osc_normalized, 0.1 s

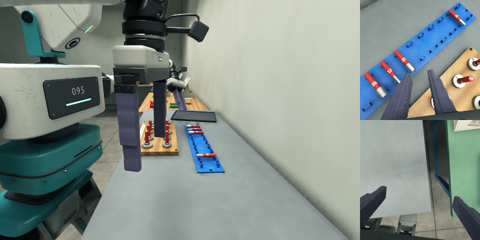R 420 -160 225, 0 0 -100, 0 -100 0, 128. L 376 467 146, 38 -34 -86, -35 -91 21, 31. Base. Camera 534 -454 367, -18 94 -29, 98 19 2

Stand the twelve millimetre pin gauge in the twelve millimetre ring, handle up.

[0.000, 0.000, 0.000, 0.000, 0.000, 0.000, -1.00, 0.049, 0.029, -0.013, 0.028, 0.094, 0.064, 0.51, 0.000, 0.000, 0.000]
